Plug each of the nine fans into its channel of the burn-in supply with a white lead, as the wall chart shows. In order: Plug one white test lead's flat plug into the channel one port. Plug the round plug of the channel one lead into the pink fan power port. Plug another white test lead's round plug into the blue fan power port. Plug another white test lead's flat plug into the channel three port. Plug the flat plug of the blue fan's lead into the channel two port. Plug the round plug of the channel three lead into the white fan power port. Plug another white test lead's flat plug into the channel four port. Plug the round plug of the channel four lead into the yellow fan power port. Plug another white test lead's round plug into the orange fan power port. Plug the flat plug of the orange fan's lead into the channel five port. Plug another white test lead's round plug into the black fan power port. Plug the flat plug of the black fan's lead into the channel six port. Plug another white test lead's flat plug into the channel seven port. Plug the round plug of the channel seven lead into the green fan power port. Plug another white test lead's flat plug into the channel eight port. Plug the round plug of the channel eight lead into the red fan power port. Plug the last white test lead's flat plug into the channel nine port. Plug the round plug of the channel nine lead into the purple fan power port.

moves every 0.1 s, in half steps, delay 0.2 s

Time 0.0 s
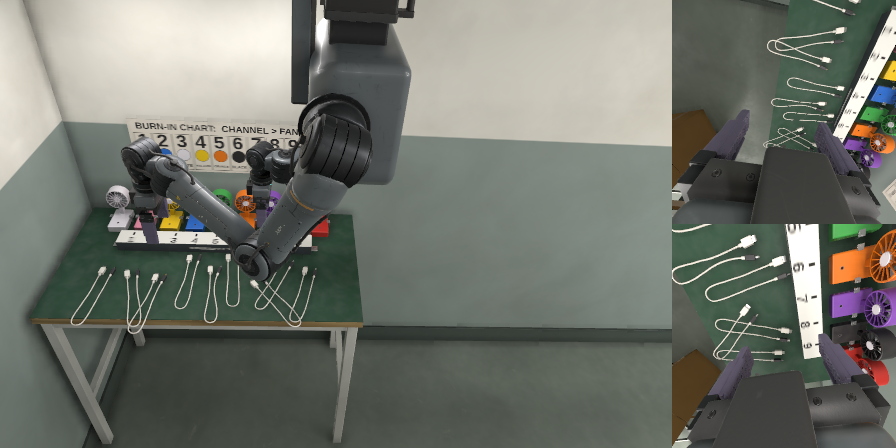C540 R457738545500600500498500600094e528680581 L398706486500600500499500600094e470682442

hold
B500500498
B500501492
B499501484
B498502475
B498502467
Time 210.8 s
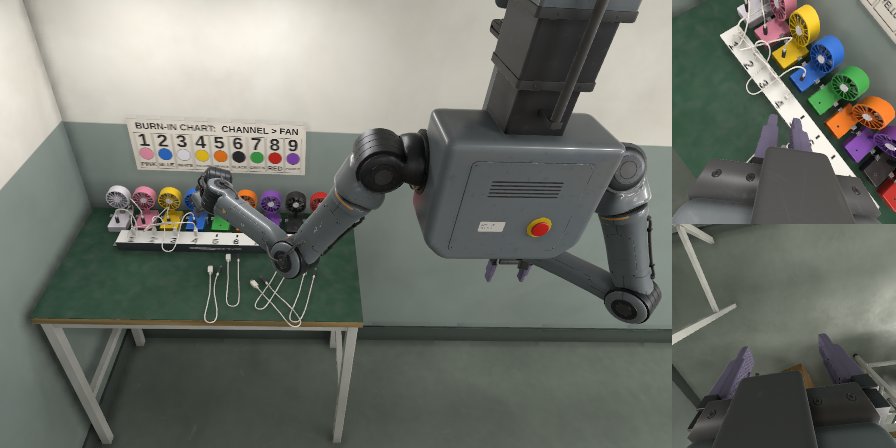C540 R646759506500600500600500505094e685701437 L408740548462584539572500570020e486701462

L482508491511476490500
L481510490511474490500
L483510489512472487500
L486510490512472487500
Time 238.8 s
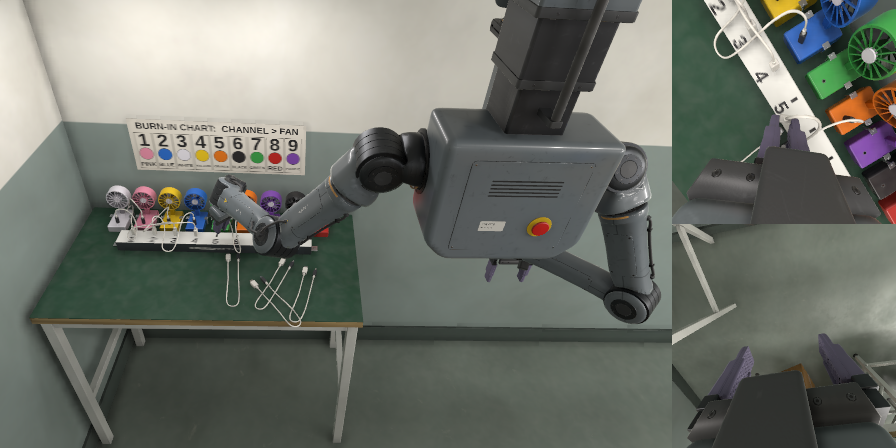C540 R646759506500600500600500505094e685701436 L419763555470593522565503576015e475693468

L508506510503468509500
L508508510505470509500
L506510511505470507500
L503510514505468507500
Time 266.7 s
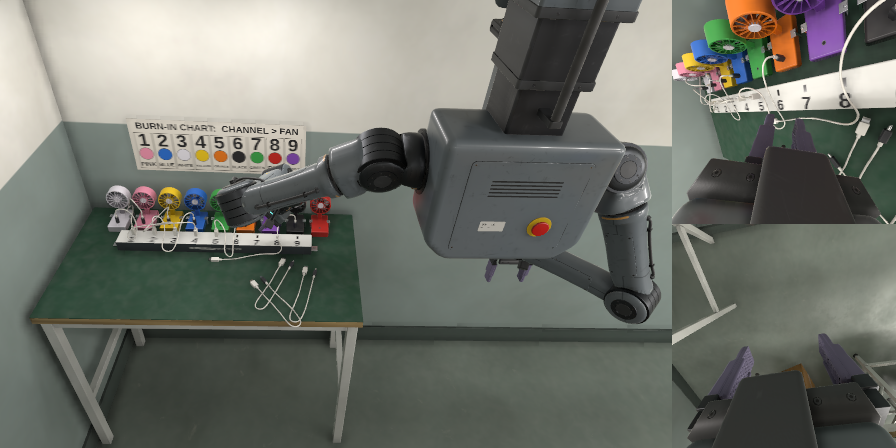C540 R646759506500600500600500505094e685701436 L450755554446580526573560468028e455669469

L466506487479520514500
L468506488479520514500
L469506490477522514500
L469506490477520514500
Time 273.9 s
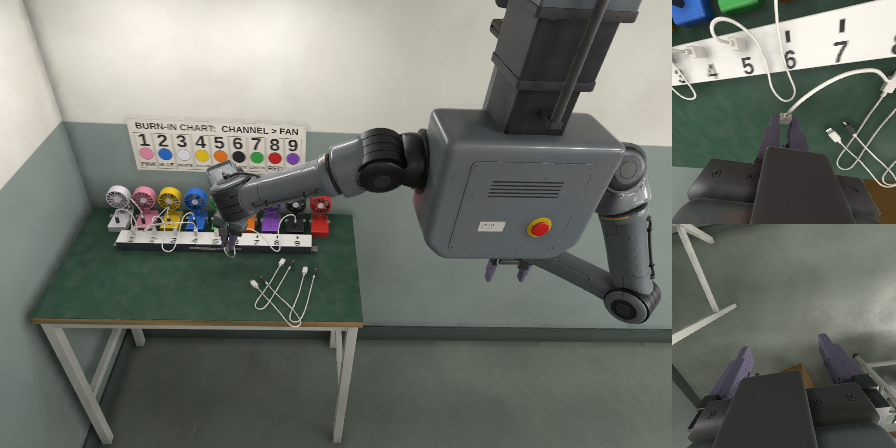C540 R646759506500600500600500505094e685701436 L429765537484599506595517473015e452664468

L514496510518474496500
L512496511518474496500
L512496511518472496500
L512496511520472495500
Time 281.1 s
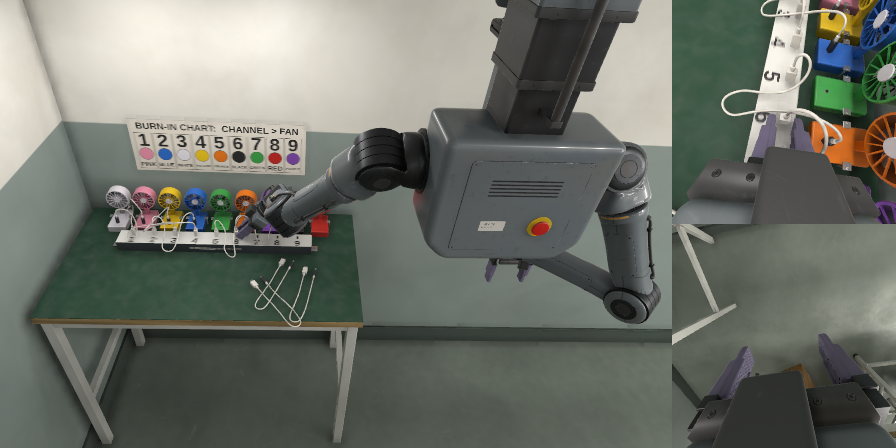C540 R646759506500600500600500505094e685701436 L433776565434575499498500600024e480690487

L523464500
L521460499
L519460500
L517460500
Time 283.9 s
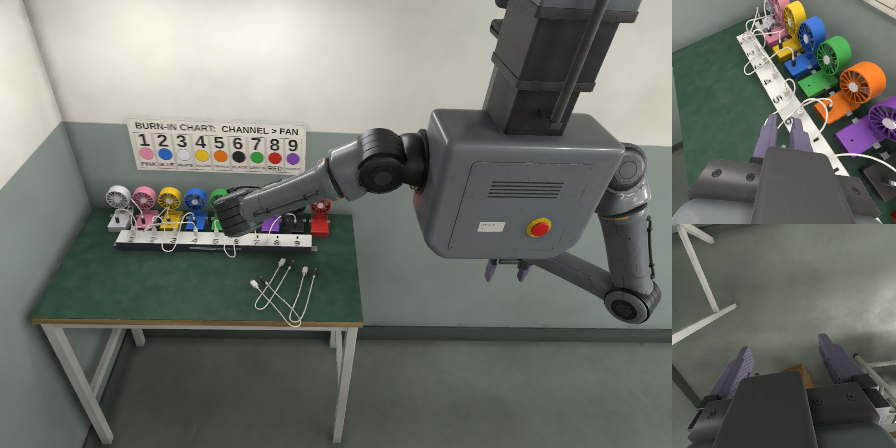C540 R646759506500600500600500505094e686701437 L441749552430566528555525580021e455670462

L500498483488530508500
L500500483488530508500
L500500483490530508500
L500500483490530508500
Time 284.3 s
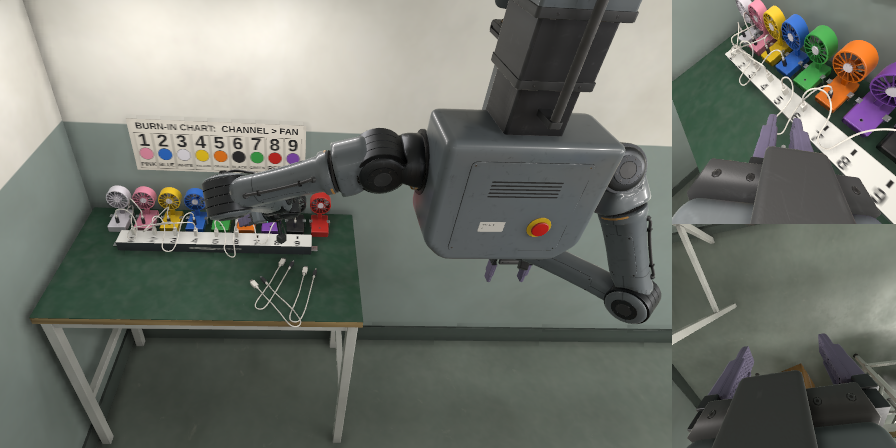C540 R646759506500600500600500505094e685701437 L441749548434564539571536560021e449659461

L502498482490530508500
L503500484490530508500
L504500486490530508500
L501500485489528512500
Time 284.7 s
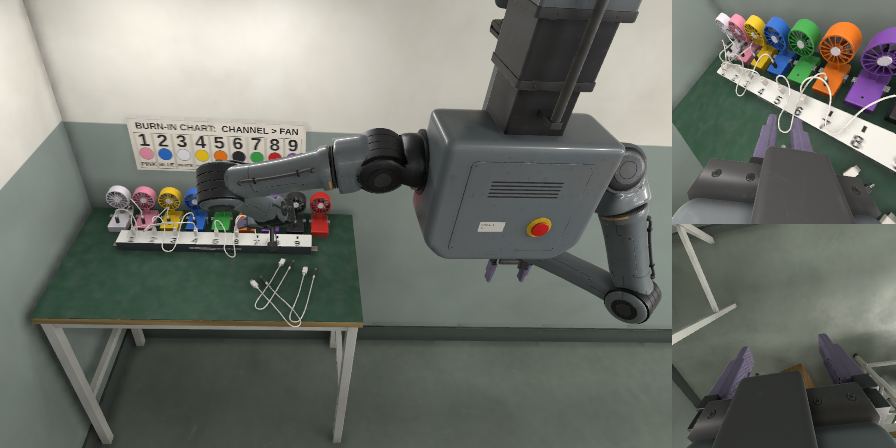C540 R646759506500600500600500505094e685701437 L441748544440564549580545539021e446651459

L501500485489526517500
L503500484490524519500
L503500484490522520500
L504504486488522521500
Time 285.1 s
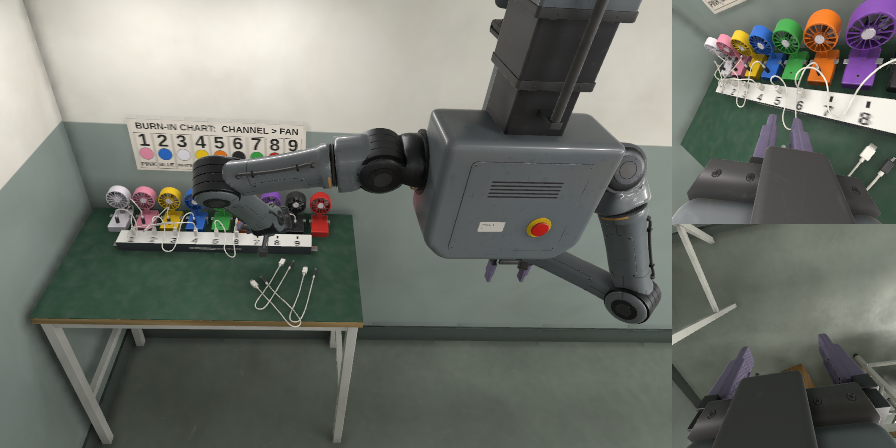C540 R646759506500600500600500505094e685701437 L441748541445562556581556518021e445647457

L504506486488524521500
L504504486491524522500
L505504485491522522500
L507506485488522521500
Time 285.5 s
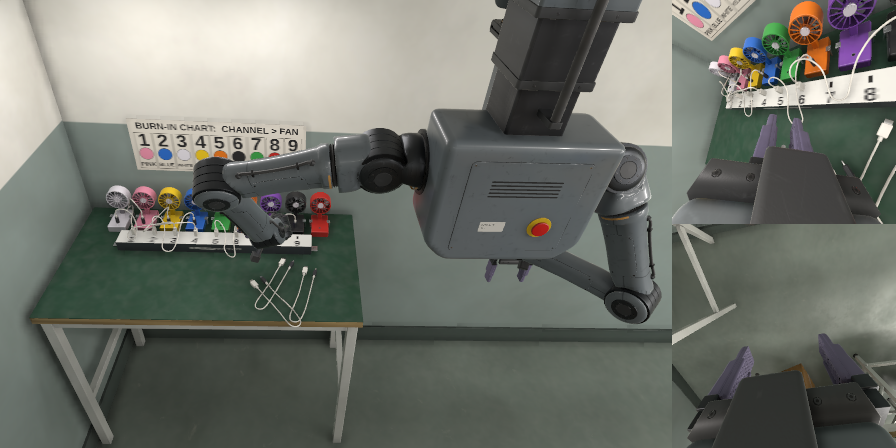C540 R646759506500600500600500505094e686701437 L442749537446558560572569498021e445648456

L506506487488522521500
L504506488488522521500
L506508487488522521500
L509508488490524520500
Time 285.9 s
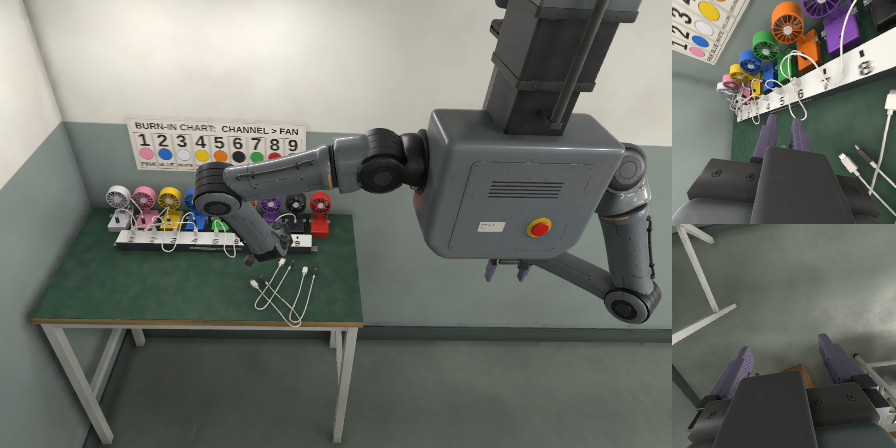C540 R646759506500600500600500505094e686701437 L444750534447555565558579480021e446650455

L511508490490524520500
L511508488488522521500
L509508490488522521500
L507510491488522521500
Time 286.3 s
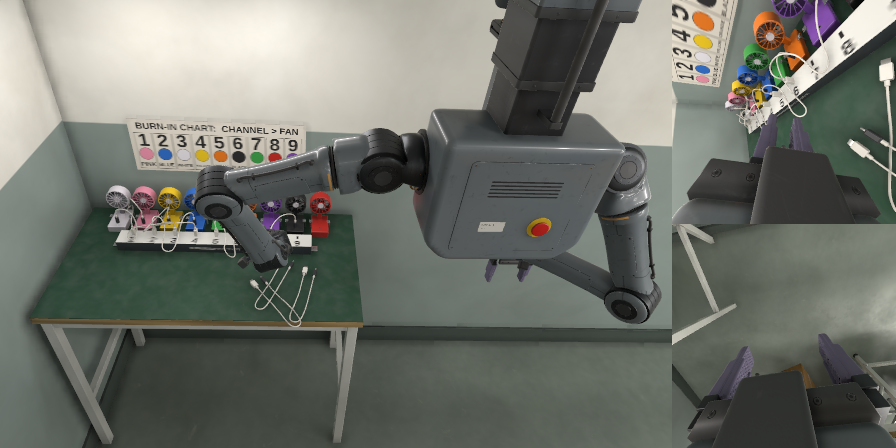C540 R646759506500600500600500505094e686701437 L446752532451552569540585464021e446652455

L507510491490522520500
L510510492490524520500
L510510492488522521500
L506508494489520523500
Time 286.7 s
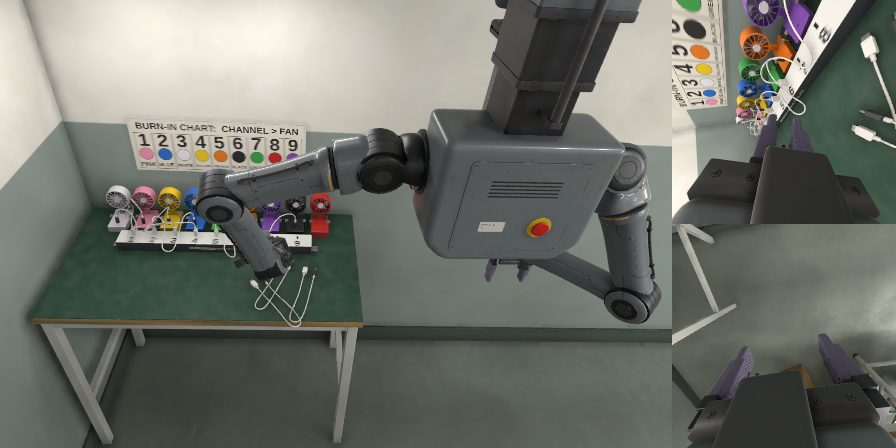C540 R646759506500600500600500505094e686701437 L447754530455551573518586452021e447654454

L506510494487520524500
L508512493485518524500
L509510495485516524500
L509510495485516524500
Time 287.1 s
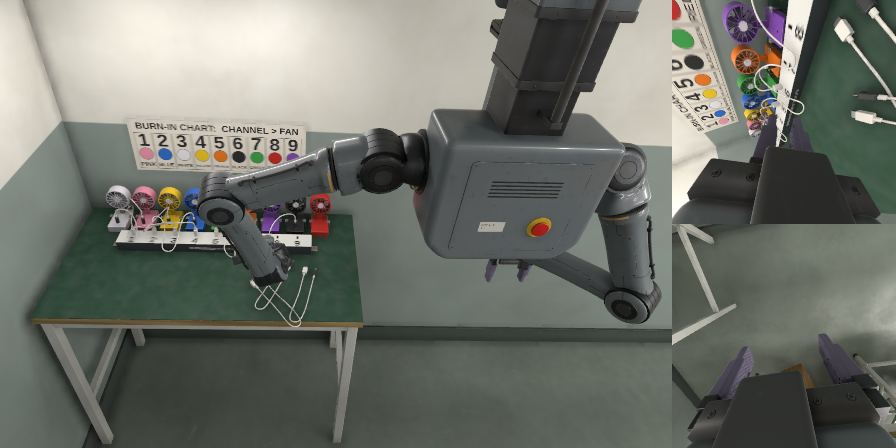C540 R646759506500600500600500505094e686701437 L449756528458551575494581442021e448655454

L509512495485516524500
L509512497485516524500e503510509
L509512497485516524500
L510514499485516524500
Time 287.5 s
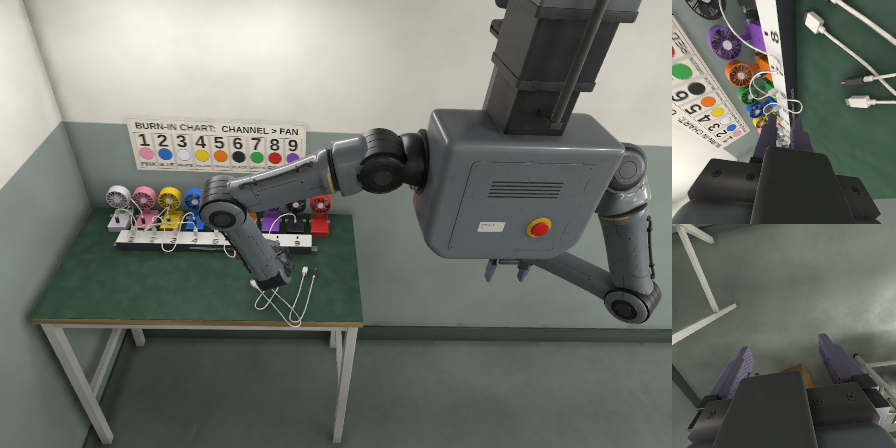C540 R646759506500600500600500505094e686701437 L451758527457551575472571435021e448658454

L511516496485516524500
L511514496485516524500
L511516496485516524500
L509518495485516524500
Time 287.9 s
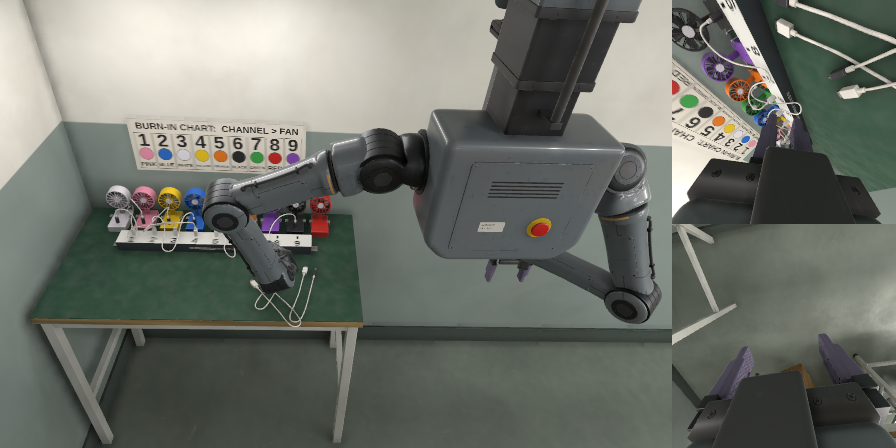C540 R646759506500600500600500505094e686702437 L454761526457552574451556433021e450661456

L509518495485516524500
L509520495485516524500
L509522495485516524500
L508524493485514522500
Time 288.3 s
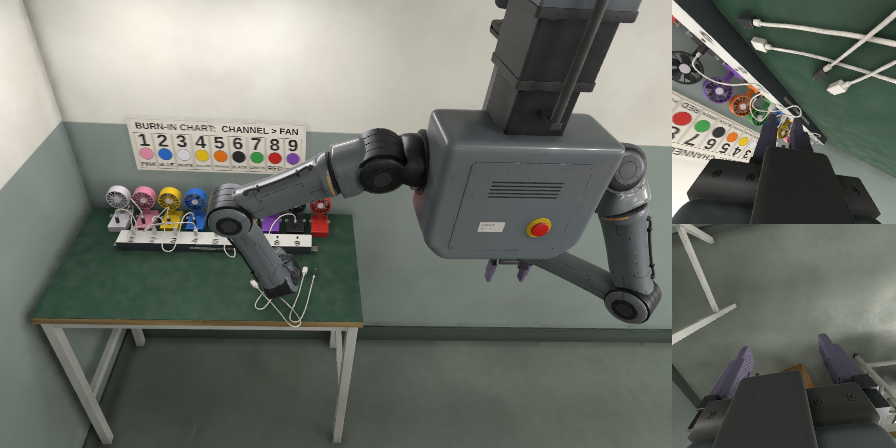C540 R646759506500600500600500505094e686702437 L456765525457552573434537435021e451665456

L507528491485514522500
L509536488483514523500
L508540487483514523500
L507534489485512518500
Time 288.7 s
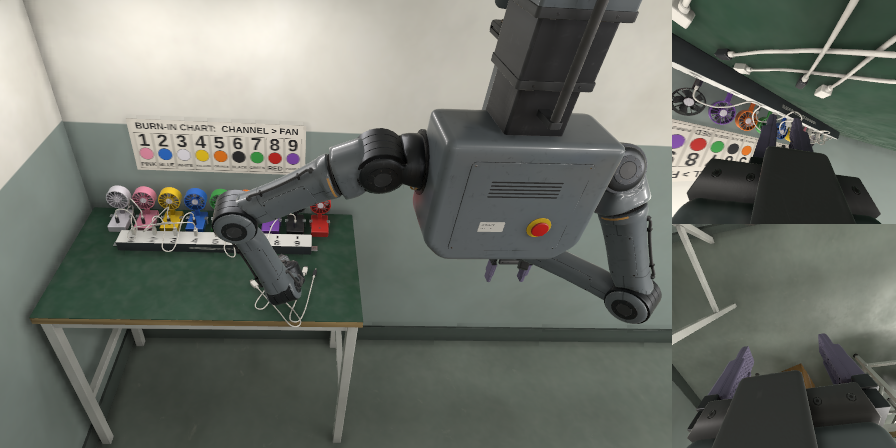C540 R646759506500600500600500505094e686702437 L457770524456553572423519439021e454669457

L504524492489508512500
L501512497
L500504500499500503500
L500500500
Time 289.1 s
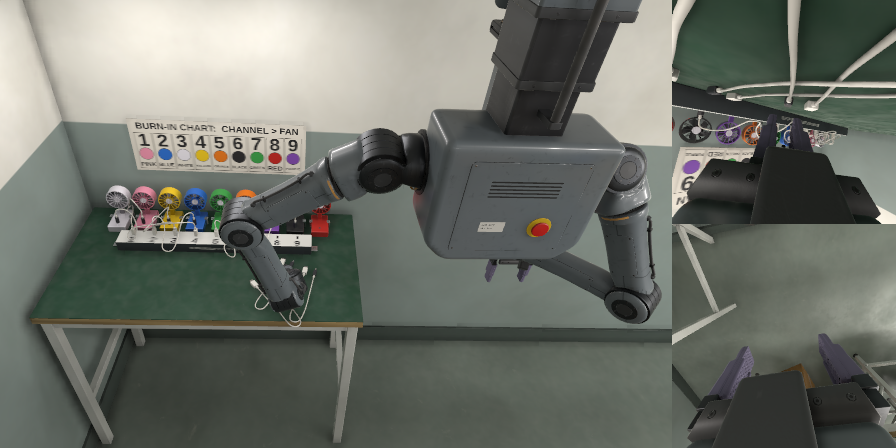C540 R646759506500600500600500505094e686702437 L459778522454554571416500446021e457674458

hold
L500502500
L498512501499496498500
L498520501499492498500
L496524501500490500500
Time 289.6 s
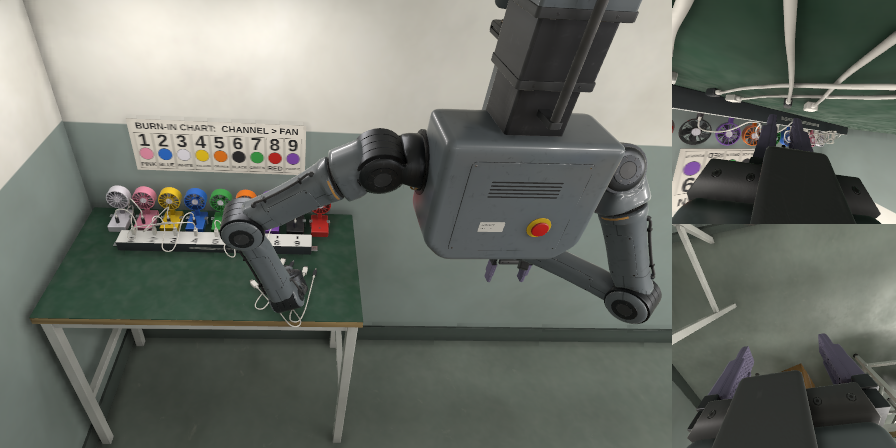C540 R646759506500600500600500505094e686702437 L459779522454554570416499445021e457675458

L496524501500492500500
L499516503
L498504501500498500500
hold
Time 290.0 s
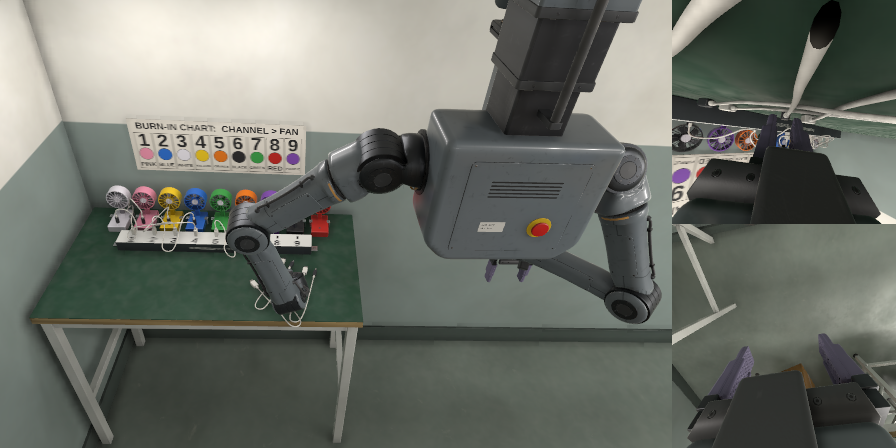C540 R646759506500600500600500505094e686702437 L458784522450555567420500440021e460679459

hold
L502500499500500500478
hold
hold
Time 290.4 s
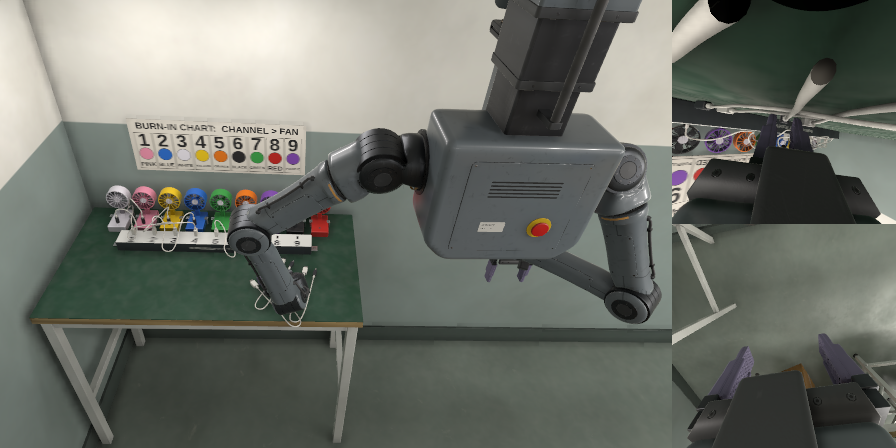C540 R646759506500600500600500505094e686702437 L458784522449555567420500440021e461680459

hold
hold
hold
hold
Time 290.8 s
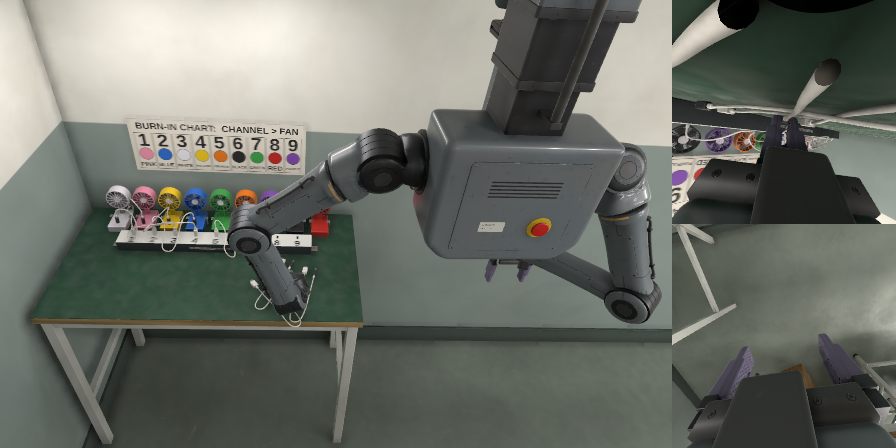C540 R646759506500600500600500505094e686702437 L458784522449555567420500440011e461680459

hold
L503486501500502500500
L509472501500506500500
L517470500500516500500e482474504
L527472499500524500500
L538476499500526500500
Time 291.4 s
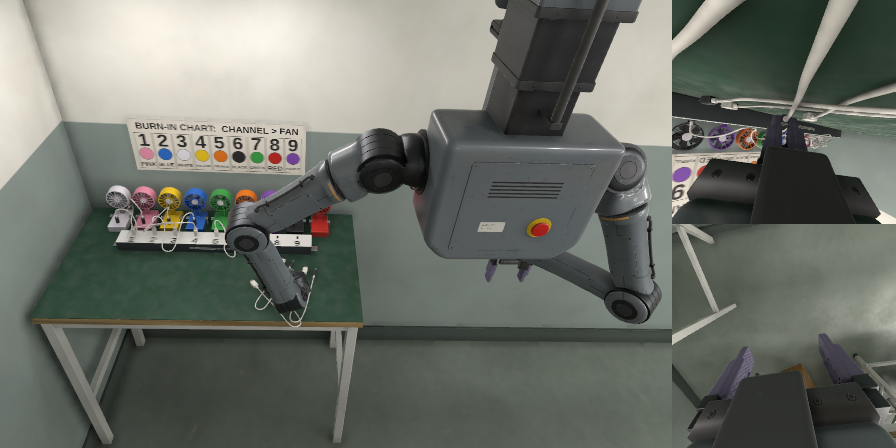C540 R646759506500600500600500505094e686702437 L459781522451555568419500441011e459678459

L546482499500528500500
L551488499502530499500
L551492499502532499500
L549496500500532500500
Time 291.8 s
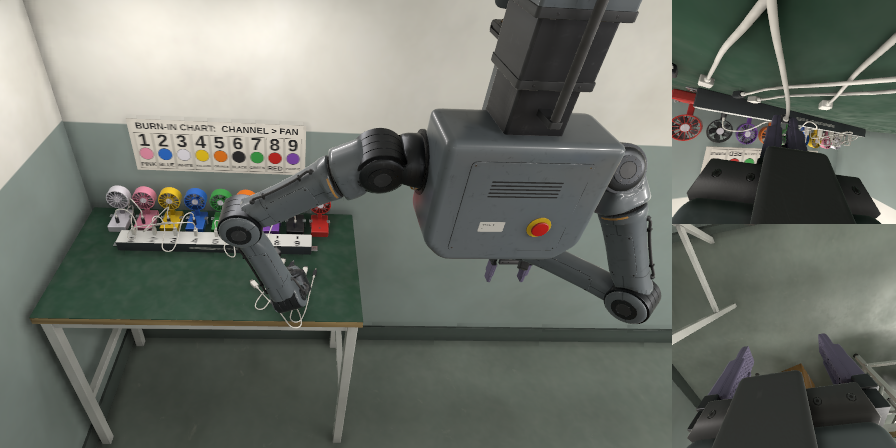C540 R646759506500600500600500505094e685701437 L467776522465555576409500458011e456673459

L547500500500530500500
L547504500500530500500
L548508498500530500500
L546512499500530500500
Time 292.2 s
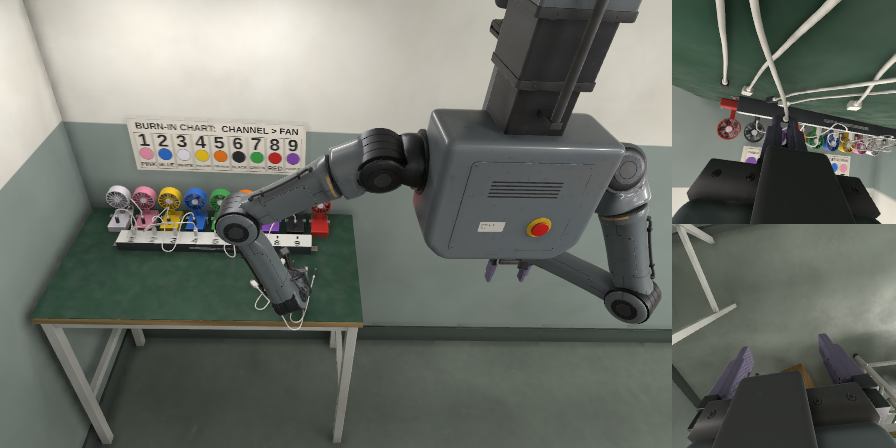C540 R646759506500600500600500505094e685701437 L478775522484554582402500481011e455672458

L544514499499530498500
L536512500499524498500
L525510500500516500500
L513506500500508500500
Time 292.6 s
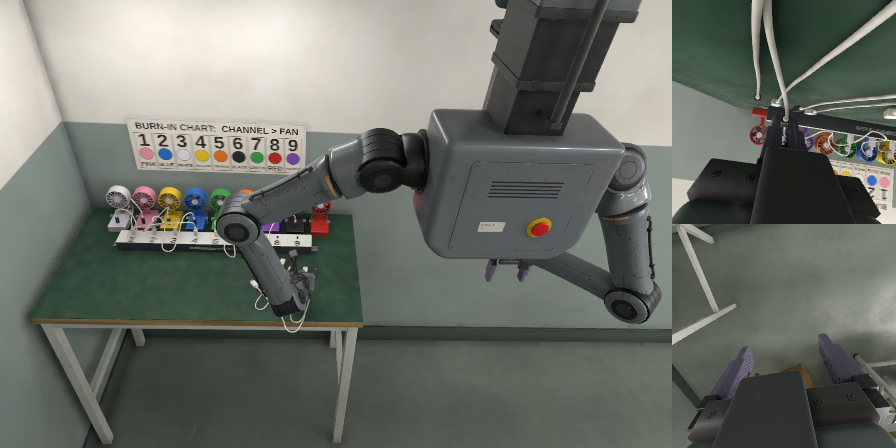C540 R646759506500600500600500505094e686701437 L489777522503555584400500504011e456672459

L504502499
hold
hold
L503506503500504500500
L508512506500506500500
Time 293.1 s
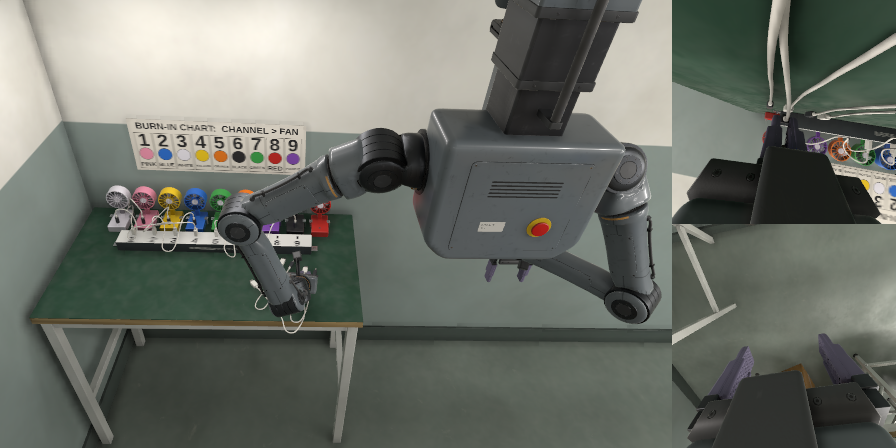C540 R646759506500600500600500505094e686701437 L492778522510555583401500511011e456673460

L508516504500506500500
L507516502500506500500
L506516500
L504516501
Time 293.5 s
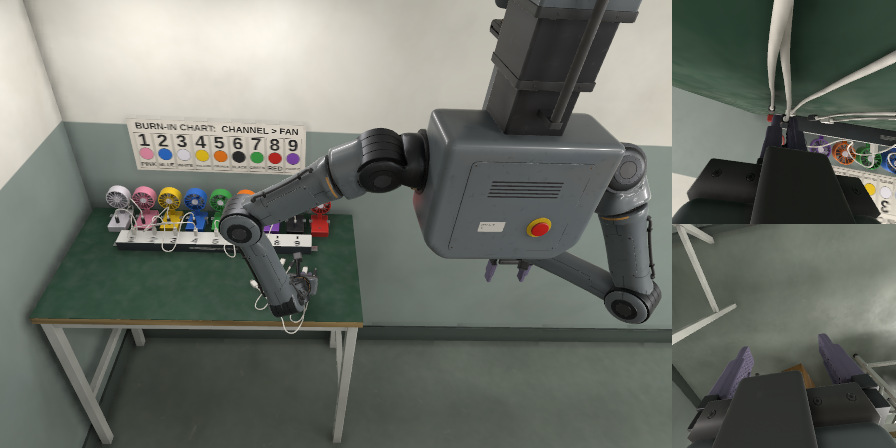C540 R646759506500600500600500505094e686701437 L493781522513554583401500515011e457674461

L502510499
hold
hold
L500500500500500500515
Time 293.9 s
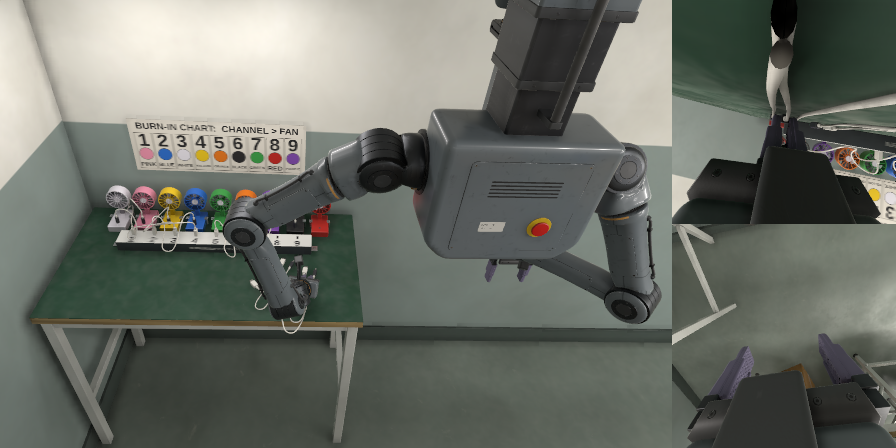C540 R646759506500600500600500505094e686701437 L494784523514554583401500517011e459677461

L500500500500500500507
hold
hold
hold
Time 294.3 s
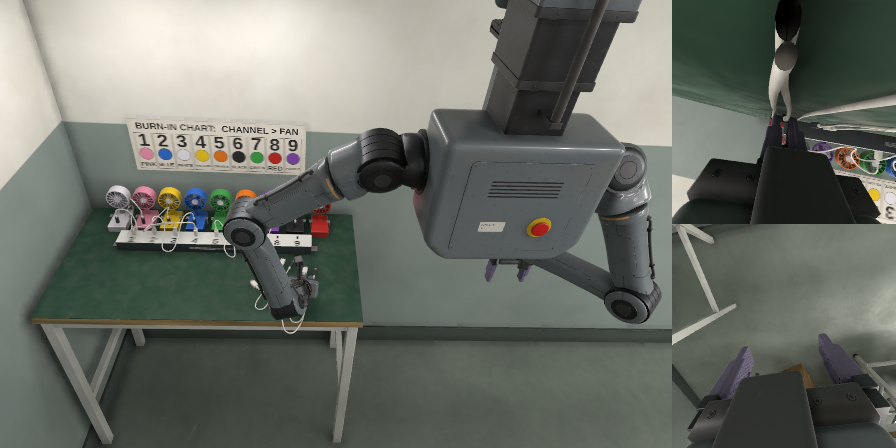C540 R646759506500600500600500505094e686701437 L494784522514554583401500516011e459677461

hold
hold
hold
L500486500e494488506
L500470500
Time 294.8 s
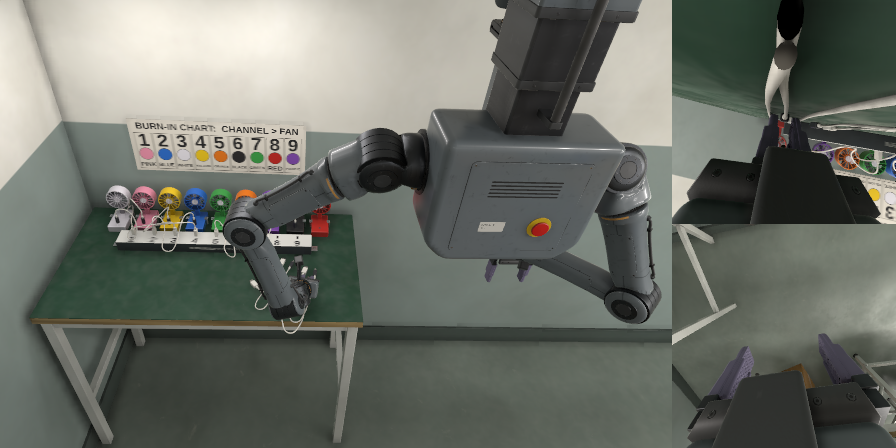C540 R646759506500600500600500505094e686701437 L494784522514554583401500516018e459677461

L496462501500496500500
L491464499500490500510
L478470497500480500500
L461480497500474500500
